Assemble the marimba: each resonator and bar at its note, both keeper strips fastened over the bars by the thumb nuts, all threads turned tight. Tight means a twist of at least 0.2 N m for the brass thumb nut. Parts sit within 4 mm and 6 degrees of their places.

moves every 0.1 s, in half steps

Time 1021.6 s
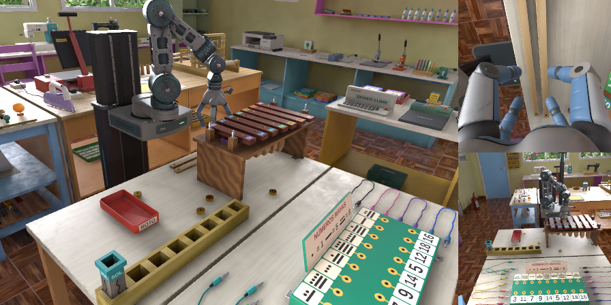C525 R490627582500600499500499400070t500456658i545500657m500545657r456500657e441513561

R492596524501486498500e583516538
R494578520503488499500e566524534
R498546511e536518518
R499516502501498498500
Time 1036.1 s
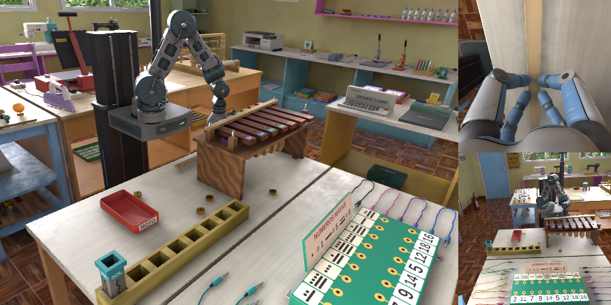C525 R496646576500600500507500400025t500477656i521500656m500521655r478500656e459522564

R505394496
R508388495
R508388495
R508388495
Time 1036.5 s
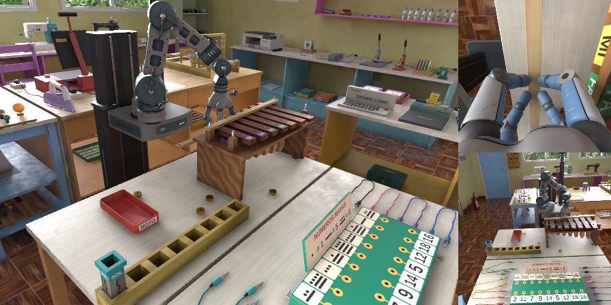C525 R497622575500600501507500400025t500477656i521500656m500521655r478500656e443515559

R511388493
R516388489
R521390485
R536400473499502502500
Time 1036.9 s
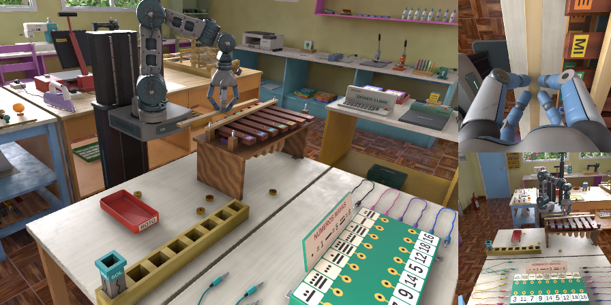C525 R501599572500600501507501400025t500477656i521500656m500521655r478500656e433514556

R552412462
R567426453
R576438446500502500500
R583464439
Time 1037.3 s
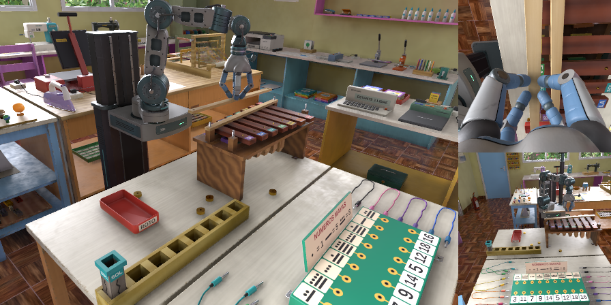C525 R515584562500600501506501400025t500477656i521500656m500521655r478500656e441514557

R589488433498504499500
R595502432e591526486
R594508433498502499500
R593512431
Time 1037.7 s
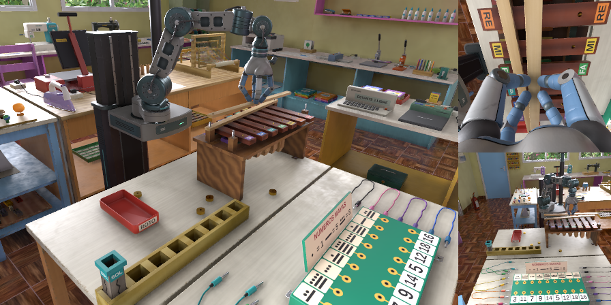C525 R534585548499600500504500400025t500477656i521500656m500521655r478500656e460519555

R592512432498502499500
R582510440
R566508451499502497500
R539506472499502497500
